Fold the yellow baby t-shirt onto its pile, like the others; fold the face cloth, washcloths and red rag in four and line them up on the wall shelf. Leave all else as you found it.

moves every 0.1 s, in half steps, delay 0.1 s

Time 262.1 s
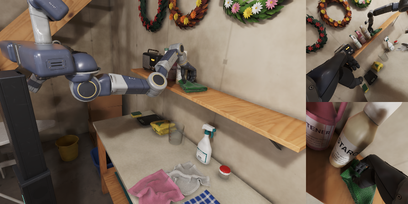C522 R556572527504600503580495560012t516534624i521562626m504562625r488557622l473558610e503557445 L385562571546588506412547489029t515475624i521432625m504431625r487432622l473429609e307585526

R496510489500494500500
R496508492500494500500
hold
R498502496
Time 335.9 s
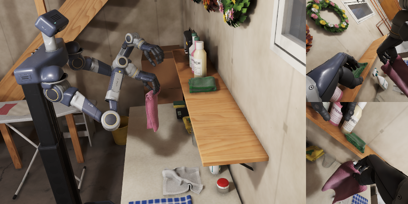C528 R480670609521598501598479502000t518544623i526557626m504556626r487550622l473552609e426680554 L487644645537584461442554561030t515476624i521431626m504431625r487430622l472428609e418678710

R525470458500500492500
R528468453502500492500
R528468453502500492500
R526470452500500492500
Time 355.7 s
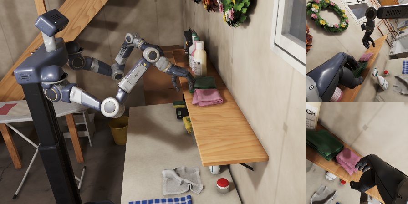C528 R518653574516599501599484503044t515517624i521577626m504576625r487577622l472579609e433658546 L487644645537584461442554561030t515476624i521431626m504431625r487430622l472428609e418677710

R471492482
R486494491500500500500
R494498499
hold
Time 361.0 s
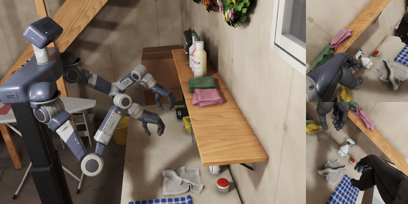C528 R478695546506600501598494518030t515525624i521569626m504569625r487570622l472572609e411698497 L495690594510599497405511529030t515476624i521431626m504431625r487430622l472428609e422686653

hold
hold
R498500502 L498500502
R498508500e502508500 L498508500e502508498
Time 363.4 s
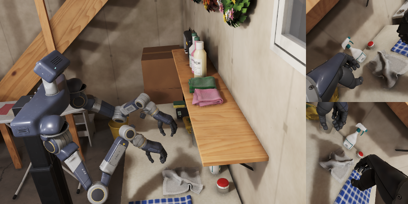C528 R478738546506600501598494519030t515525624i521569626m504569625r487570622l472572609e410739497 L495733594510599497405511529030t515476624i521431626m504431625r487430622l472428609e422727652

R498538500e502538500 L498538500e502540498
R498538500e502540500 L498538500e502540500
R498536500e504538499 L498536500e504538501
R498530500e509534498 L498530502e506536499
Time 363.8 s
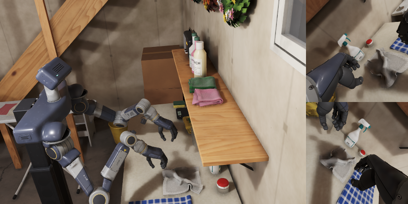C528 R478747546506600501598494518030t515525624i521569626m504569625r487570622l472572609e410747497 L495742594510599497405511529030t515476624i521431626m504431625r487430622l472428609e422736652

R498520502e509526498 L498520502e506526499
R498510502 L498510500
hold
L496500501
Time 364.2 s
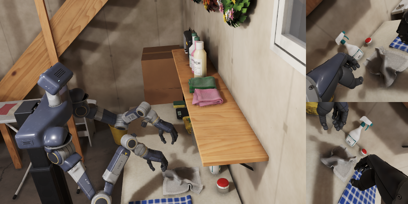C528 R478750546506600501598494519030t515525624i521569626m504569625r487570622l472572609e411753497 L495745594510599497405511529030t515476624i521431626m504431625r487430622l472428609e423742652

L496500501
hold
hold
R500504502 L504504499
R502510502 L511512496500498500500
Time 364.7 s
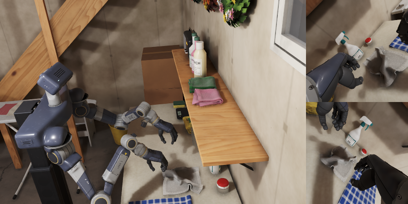C528 R478751546506600501598494518030t515525624i521569626m504569625r487570622l472572609e411753497 L495745594510599497405511529030t515476624i521431626m504431625r487430622l472428609e422742652

R505518503500502502500 L522522492502496502500
R508526502500504502500 L531532488501494504500
R511530504 L538538486501492504500
R511532504500502502500 L539538488500492502500
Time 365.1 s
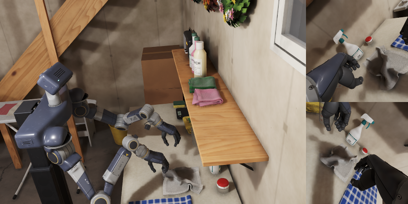C528 R479754546505600501598495518030t515525624i521569626m504569625r487570622l472572609e410754498 L499749593509600497404509528030t515476624i521431626m504431625r487430622l472428609e424741650

R511532504500504502500 L537538488500492502500
R511530504500504502500 L537538488502492502500
R511530504 L537536488502492502500
R509532504500502502500 L537536488500492502500
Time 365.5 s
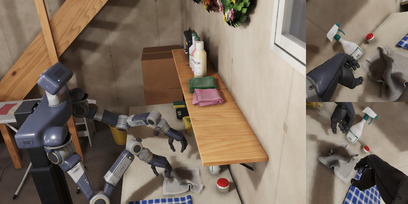C528 R483761547503600500599497515030t515525624i521569626m504569625r487570622l472572609e408756499 L509759589506600499402506521030t515476624i521431626m504431625r487430622l472428609e427740645

R511532504500504502500 L537536488500492502500
R511532506 L537538488502492502500
R509534506500504500500 L533540489502494502500
R509540504500504500500 L529544490500494502500
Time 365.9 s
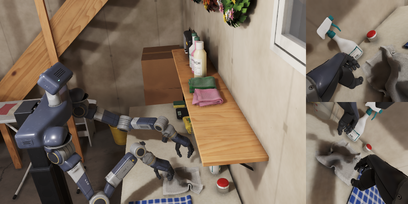C528 R486769548502600500599498513030t515525624i521569626m504569625r487570622l472572609e407757501 L517767586503600500401503515030t515476624i521431626m504431625r487430622l472428609e430737639

R509542504500504500500 L527546489500492500500
R509542504e496504501 L527546489500492500500
R507544506500502500500 L522546492500494502500
R505546503500502500500 L515550495
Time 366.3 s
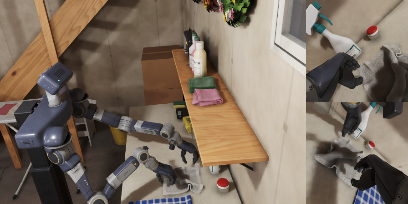C528 R488778549501600500599499510030t515525624i521569626m504569625r487570622l472572609e405759502 L524778584502600500401502510030t515476624i521431626m504431625r487430622l472428609e432735632

R502544502 L507544497500498500500
R500534502 L500534500
R498520500 L498520502
hold
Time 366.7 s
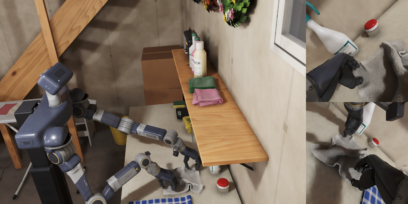C528 R489787550501600500600499510030t515525624i521569626m504569625r487570622l472572609e402761503 L527787583500600500400500508030t515476624i521431626m504431625r487430622l472428609e433735627

R498500500
hold
L498500502
hold
hold
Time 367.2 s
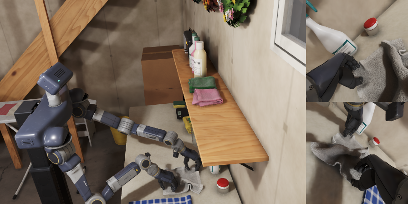C528 R489788550501600500600499510030t515525624i521569626m504569625r487570622l472572609e401761503 L527788583501600500400501508030t515476624i521431626m504431625r487430622l472428609e432735627

R500498502
hold
R500498500
hold
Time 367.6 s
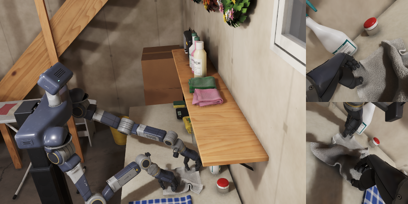C528 R490788550501600500600499510030t515525624i521569626m504569625r487570622l472572609e402761503 L527789583501600500400501508030t515476624i521431626m504431625r487430622l472428609e432735627

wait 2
R498502502
R498504502 L496500499
R498504502
R498504500 L498500502
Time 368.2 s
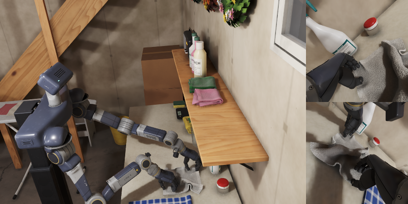C528 R490789550501600500600499510030t515525624i521569626m504569625r487570622l472572609e402761503 L527789583501600500400501508030t515476624i521431626m504431625r487430622l472428609e432735627

L498500502
R496504501 L498500502
R491504502 L493500505
R485504503m499500500 L489500512
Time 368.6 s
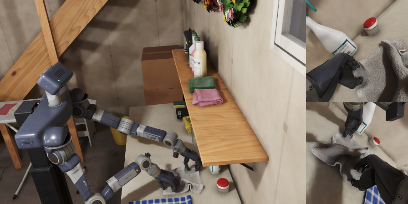C528 R490789550501600500600499510029t515525624i521569626m504569625r487570622l472572609e401761503 L526789583501600500400501508030t515476624i521431626m504431625r487430622l472428609e432735627

R476504505 L484502517
R470504506 L481500523
R470504508t500498501 L480500524
R470504508i500500499 L480500524
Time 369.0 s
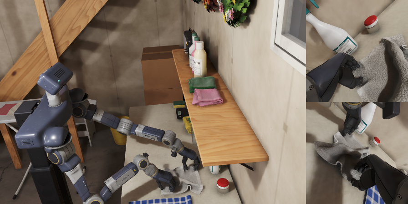C528 R486789550502600500600498509029t515526624i521569626m504569625r487570622l472572609e398763504 L524789586501600500400501508030t515476624i521431626m504431625r487430622l472428609e430738631

R470504508 L481502523
R470504508 L481502523
R470504508t500497500m501500500 L481502523
R470504506500502502500 L481502523
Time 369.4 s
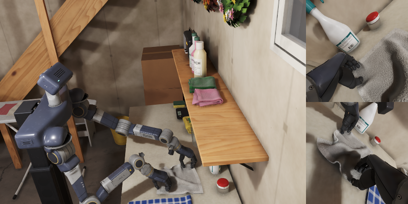C528 R480789552502600500600498510029t515526624i521570625m503569625r487570622l472572609e394765506 L520789591501600500400501508030t515475624i521431626m504431625r487430622l472428609e427742636

R470504508t501496501 L479502522i500500499
R470504508i501499501 L481502523
R470504508 L481502523t499501501
R470504506t501497500 L480502524
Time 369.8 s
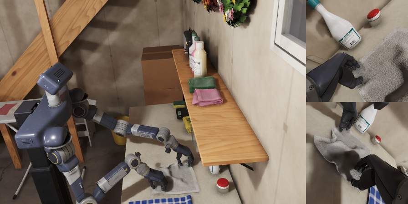C528 R475789553501600500600499509030t515525625i521570625m504569625r487570622l472572609e389767507 L516789596501600500400501508029t515475624i521431625m504431625r487430622l472428609e423746640

R468504507i500499500 L481502523t500497499r500505500l500505500
R470504508 L481502521t500493498i500503500m500502500
R476504505 L484502519500498500500t500496499i500502500l500505500
R483504504i499500500m499500500 L489502514t499499500r500502500
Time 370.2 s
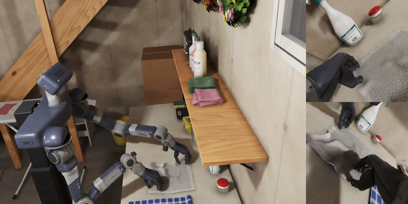C528 R469789555501600500600499509031t515524624i522569626m504569625r487570622l472572609e384769510 L513790600501600500400501508025t516472624i521431625m504431625r487434622l472432609e419749643

R489504502 Lt499502500
R494504501 Lr500501500
Lt500503501i500499501
Rt500499500
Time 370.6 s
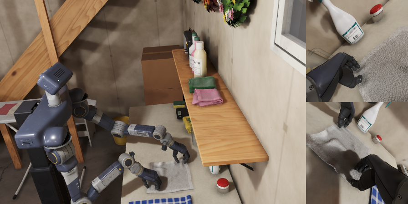C528 R467789555501600500600499509031t515523624i521569626m504569625r487570622l472572609e382769511 L512790602501600500400501508023t515470623i521432625m504432625r488436622l472434609e418750645

R496500501 L498500500t500502501
R500490500502498500500 L498492500500502500500r500501500l500501500
R504478501m501500500 L498484500
R515464499500496498500t500501500 L500474500500504498500i500501500m500501500r500501500
R523458499t500496500i500506500m500505500r500505500l500505500 L500472500500504498500i500500499
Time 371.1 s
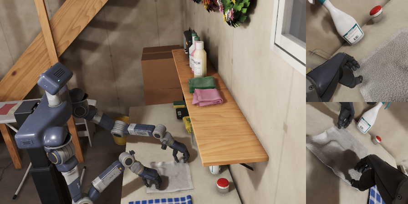C528 R468786555501600501600499510031t515523624i521569626m504570625r487570622l472572609e383769510 L511788602501600500400501509025t515472624i521432626m504433625r488437622l472435609e418750645

R537468498500496500500t500494500i500507500m500507500r500507500l500507500 L500478500500504498500t500503500i500498499m500498500r500496500l500497500
R549482498500494500500 L502488500500504500500t500507500i500494500m500493500r500490500l500490500
R556488498500494500500t500497500 L502494500500504500500t500509500i500492500m500491500r500487500l500488500
R556488498500496500500 L502494500t500507500r500490500l500490500
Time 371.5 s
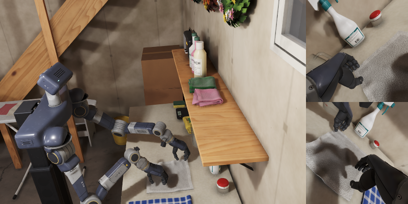C528 R477780555501600500599499514043t515518624i521576626m504576625r487577622l472579609e395765506 L512784602502600500401502512033t515477624i521428625m504429625r488431622l472429610e419749646

R554488497500496498500 L502494500500504500500i500497500
R553488499500496498500e547472490 L500494500t500502500
R553490499500496500500 L500494500500502500500
R553494499500496500500 L502496500500502500500
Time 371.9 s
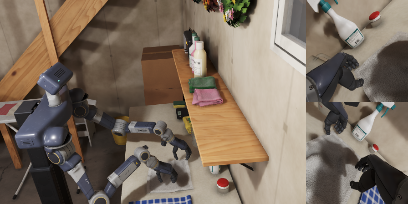C528 R488778554501600500599499517044t515517624i521576626m504576625r487577622l472579609e406759504 L513783602502600500401502514043t515482624i521424625m504424625r487423622l472422610e419748646

R553504499500496498500 L502498498500502500500
R555510501 L502498498500502500500
R555512501500498498500
R553512501 L502498500500502498500
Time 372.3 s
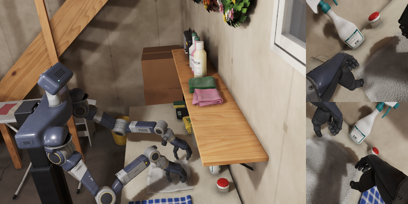C528 R502779554501600500598499519044t515517624i521576626m504576625r487577622l472579609e415753504 L514783602501600500401501516043t515482624i521424625m504424625r487423622l472422610e420747646

R553512501500498500500 L502498500
R551510503 L502498500
R540508502502498498500
R526506502 L500498500
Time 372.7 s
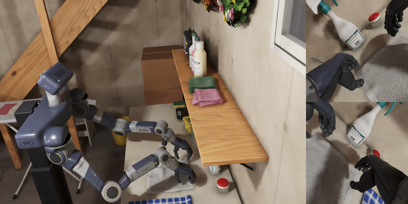C528 R514782555500600500598499521044t515517624i521576626m504576625r487577622l472579609e422748507 L515783602502600500401502516043t515482624i521424625m504424625r487423622l472422610e421747645

R513502499
hold
hold
hold
L498500500
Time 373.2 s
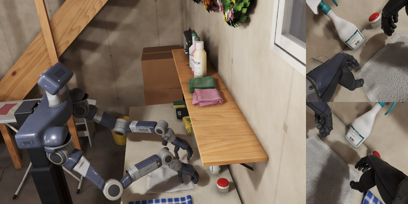C528 R517783554501600501598499521044t515517624i521576626m504576625r487577622l472579609e424746508 L515783602502600500401502516043t515482624i521424625m504424625r487423622l472422610e421747645

hold
R498504500 L500506500
R500514500498500500500 L502514500500502500500
R500520500 L504522501
R500522498 L504524501498500502500
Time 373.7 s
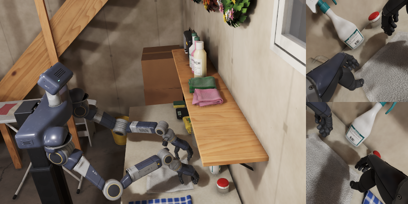C528 R517784554501600501598499521044t515517624i521576626m504576625r487577622l472579609e424746509 L515784602502600500401502517043t515482624i521424625m504424625r487423622l472422610e421747645

R500516498 L502516500
hold
L498500500
hold
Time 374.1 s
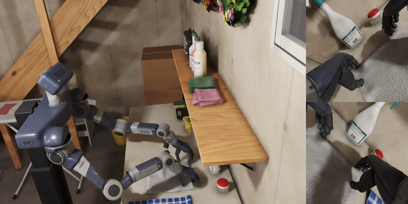C528 R518788554501600500598499521044t515517624i521576626m504576625r487577622l472579609e424747509 L516788602501600499401501517043t515482624i521424625m504424625r487423622l472422610e421747644

hold
hold
hold
L498498500
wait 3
R498502500 L498500500
R498504500 L498502500
R498506502 L498502500
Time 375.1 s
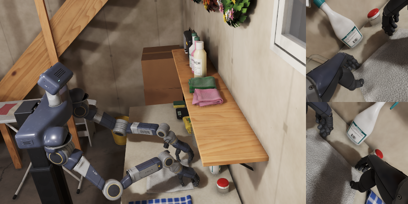C528 R518788554501600500598499521044t515517624i521576626m504576625r487577622l472579609e424747509 L516788602501600499401501517043t515482624i521424625m504424625r487423622l472422610e421747644

R498504502 L498502500
R498504500 L498502500
R496506499 L498502500
R496506499
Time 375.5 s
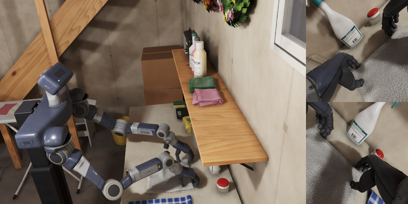C528 R518789554501600500598499521044t515517624i521576626m504576625r487577622l472579609e423747509 L516789602501600499401501517043t515482624i521424625m504424625r487423622l472422610e421747644

R498506500t500502500i500499500r500496500l500496500 L498502500t500499500r500503500l500503500
R498506500t501506500i500496500m500499500r500493500l500493500 Lt500495500i500502500m500501500r500505500l500505500
Rt501510499i500494499m500497500 L500504500t500499500i500499500m500499500r500502500l501502500
Rt501512498i500494499m500497499 Lt500495500i500502500m500501500r500503500l501503500
